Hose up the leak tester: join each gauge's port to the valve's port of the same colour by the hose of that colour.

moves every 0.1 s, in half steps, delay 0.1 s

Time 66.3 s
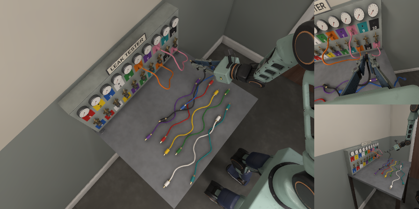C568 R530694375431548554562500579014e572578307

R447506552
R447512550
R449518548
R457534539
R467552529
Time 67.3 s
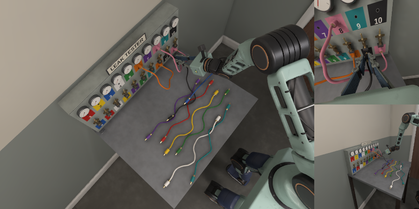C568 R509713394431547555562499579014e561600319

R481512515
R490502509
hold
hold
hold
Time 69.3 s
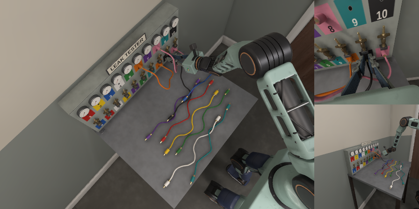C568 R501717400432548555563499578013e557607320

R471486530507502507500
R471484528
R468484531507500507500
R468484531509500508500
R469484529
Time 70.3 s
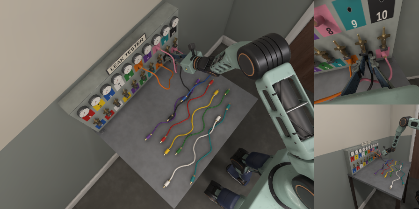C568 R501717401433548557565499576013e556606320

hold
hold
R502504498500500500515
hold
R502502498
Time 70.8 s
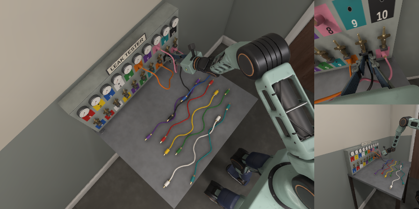C568 R501718401434548557565499576018e556606320

hold
hold
hold
R503494496
R512488490
R521472483
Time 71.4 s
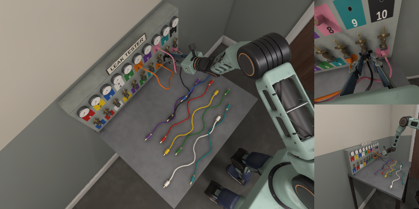C568 R501717400434548557565499576029e556606319

R526456480
R524442478
R524438480
R521436481
R523436484
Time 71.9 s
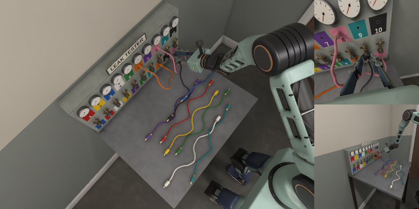C568 R508703395434548557565499576029e560593315

R528442478
R535452473
R540462466
R543474459
R548484453500498500500
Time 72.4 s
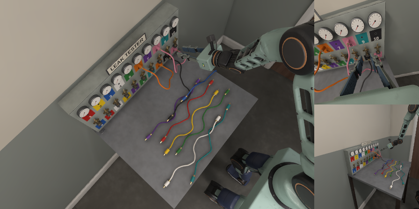C568 R517690387434548557565499576029e567579306

R550492454498496500500
R548498455496490497500
R548506455495478493500e529488497
R540518456492466488500
R525530460490456486500
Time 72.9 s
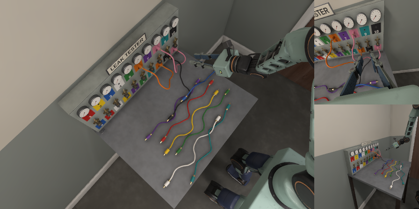C568 R530689374430553548556499583029e574573303

R508542463492448485500
R494548461496446487500
R489548460497446491500
R487548459499446496500
R487548459498446500500
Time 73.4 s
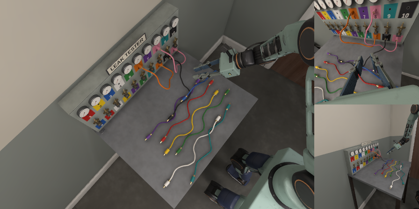C568 R531700363422562510512499599029e577580310

R487548459497446504500
R488542463499448508500
R490540466498452510500
R488538474496464510500
R487538484497482506500
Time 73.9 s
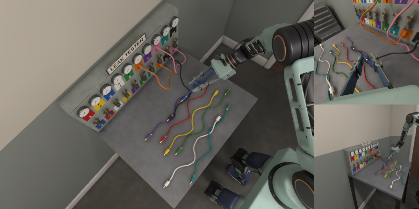C568 R528712353424557471465501594029e574599322

R489530492
hold
R498502502502500500500
hold
R500500500
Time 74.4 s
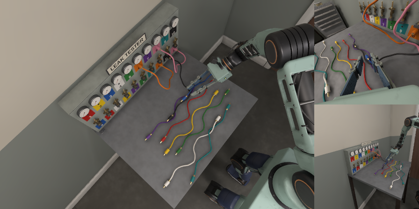C568 R526717352424556467460500592029e573606325

R498498498500498498490
R492498497503492494500
R485500495506484491500
R477502492509474485500
R473508489511470482500
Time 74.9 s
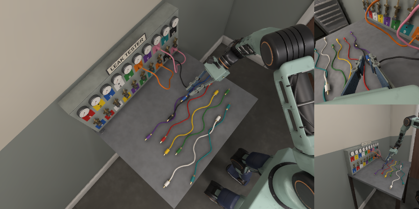C568 R524717351430561462452500588019e570605324

R471516489511468482500
R477528490511474486500
R487538496508482491500
R498536500
R502526502
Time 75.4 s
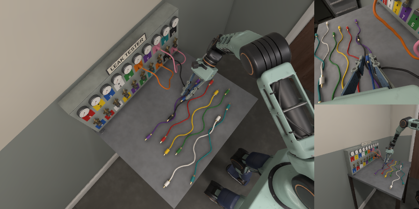C568 R518724349449572453433500574019e558608321

R502514500500500500500
hold
hold
hold
R500500500500500500482
hold
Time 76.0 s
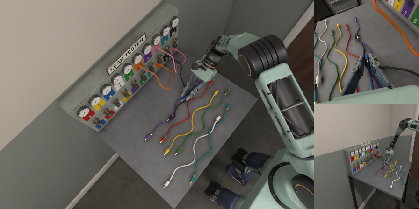C568 R519726349449572453433500574019e558611322

hold
hold
hold
hold
R498494500
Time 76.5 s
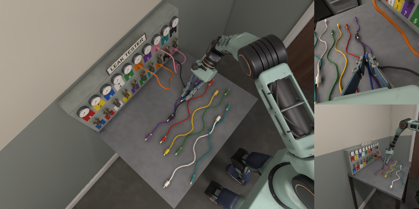C568 R519726349449572453433500574014e558611322

R498484498
R495472495
R493460493
R493460491
R495470493
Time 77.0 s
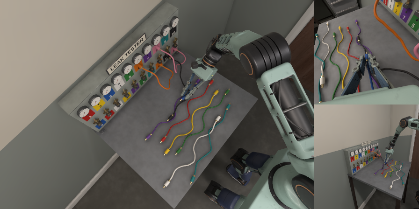C568 R518721348449572454433500574013e557606320

R497484495
R498494500
hold
hold
hold
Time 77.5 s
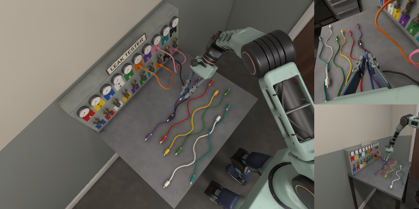C568 R517716347449572453433501574013e557603319

hold
hold
hold
hold
hold
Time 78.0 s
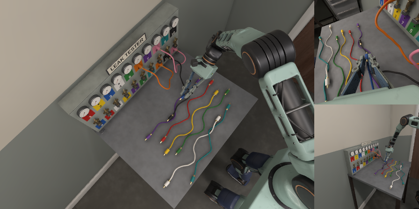C568 R517716347449572453433500574013e557603319

hold
hold
R495478495500504502500
R488454488495508505500
R475422478490518512500
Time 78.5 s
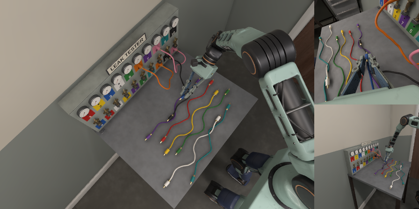C568 R517715347448572454434500575013e557602318

R465402470487526518500
R461392465486528520500
R460390461486528520500
R458390462488530520500
R456390462491530519500
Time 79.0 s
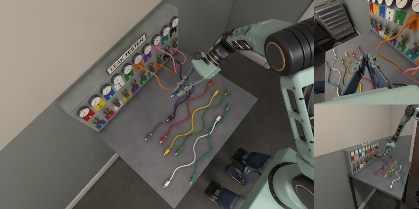C568 R508690339428558462453500588013e563583308

R450394457493530517500
R443404452493532517500
R428430443495534517500
R414462435498534514500
R404492429498534510500
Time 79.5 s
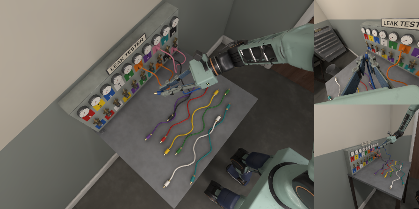C568 R493664327411543484482500598013e569563287

R404510429499534508500
R408522434501534506500
R409532440501534504500
R411554451500534500500
R413574461498534498500
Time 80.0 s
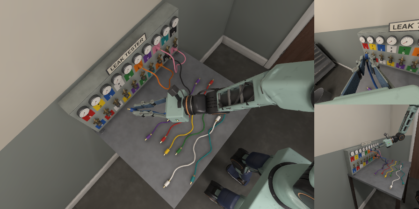C568 R467666309408536513514500599013e560561276

R419590474499534496500
R424598483499534494500
R427602488499534492500
R429602490497534491500
R431602490493532491500
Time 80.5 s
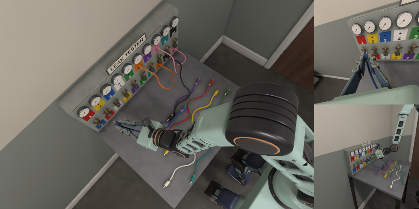C568 R446689302418540540543499590013e531578270

R431600490492532488500
R429590502494528489500
R426574516493520491500
R438544528495512495500
R456516531
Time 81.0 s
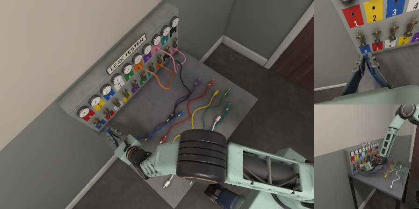C568 R428714302435550557566499575013e512600260

R476502520
hold
hold
R499500504
hold
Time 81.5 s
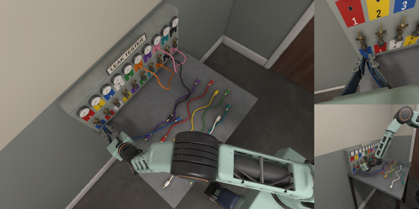C568 R422716306437551558567499574013e510604260

R495500507502500500500
R490500511
R488502512502498502500
R490500511
R490496512502500502500
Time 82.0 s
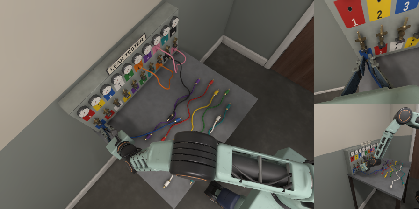C568 R420717308436550558567499574013e510606261

R485492518504500503500
hold
R485492518
hold
hold
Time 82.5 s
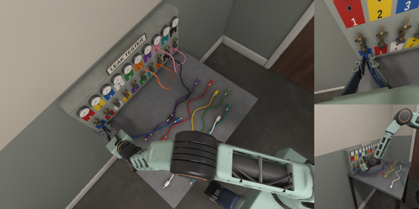C568 R420717308436551558566498575013e510606261

R494492509
R504492501
R503494496502502502500
R497500493
R492502499498500498500
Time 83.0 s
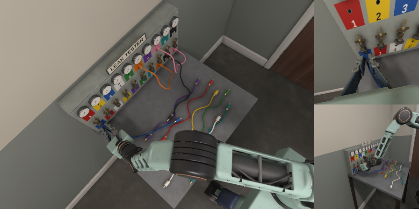C568 R420716308436549559567499574013e510606261

R493500507
R492496513500500502500
R489494516
R491494517504502503500
hold
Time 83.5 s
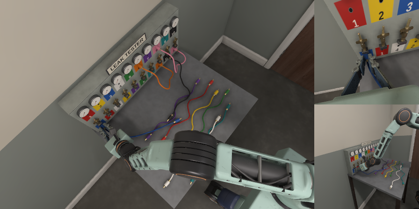C568 R418716308436550558566499575013e510606261

hold
R491496519507500507500
R486496526509498510500
R478492533509500508500
R473488538509502508500
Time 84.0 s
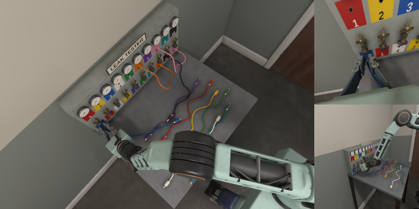C568 R418717309433547558565499576013e509608262

R471486540
R474486536
R471484538507502507500
R474486536
R482492525505502505500
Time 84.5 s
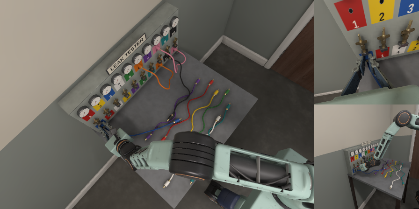C568 R417716310434546558565498576013e509609262

R492496513502502502500
R497500506500502500500
R502502500
hold
R504502501
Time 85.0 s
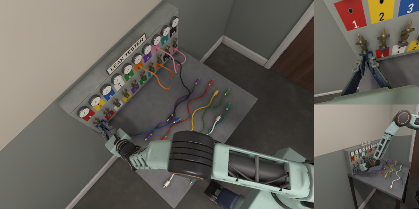C568 R417716310434546559566498575013e509608262

hold
R504502501498500498500
hold
hold
R500500500500500500500
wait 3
R500500500500500500515
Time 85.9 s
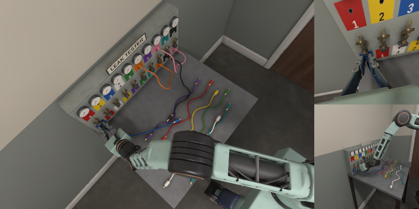C568 R417716310434547558566498576013e509608262

hold
hold
hold
R500498498
R512492488
